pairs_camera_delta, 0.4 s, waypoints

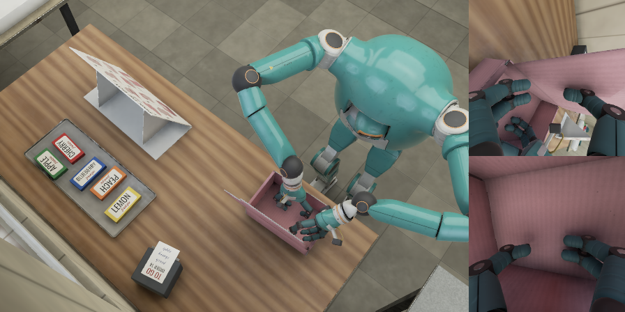R 208 192 1547, 14 67 73, -79 -37 49, 43, tips 0 -31 130, 12 31 131, -12 28 129. L 195 246 1389, -76 47 46, -62 -29 -73, 45, tips 0 32 129, 12 -30 131, -12 -31 131. Base. Camera 1479, -1 -45 -89

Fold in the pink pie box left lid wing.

R: position x=+1 y=+7 z=+15 rotation rx=-0.8 ry=+1.0 rz=-0.6 grip=+9 thumb thumb_x=+0 thumb_y=+0 thumb_z=+0 index index_x=+0 index_y=+1 index_z=+0 middle middle_x=+0 middle_y=+17 middle_z=+8 | L: position x=+67 y=-11 z=+0 rotation rx=-0.6 ry=+12.9 rz=+9.5 grip=+1 thumb thumb_x=+0 thumb_y=+1 thumb_z=+0 index index_x=+0 index_y=-1 index_z=-1 middle middle_x=+0 middle_y=+0 middle_z=+0 | base forward=+0 left=+0 turn_left=+0.0
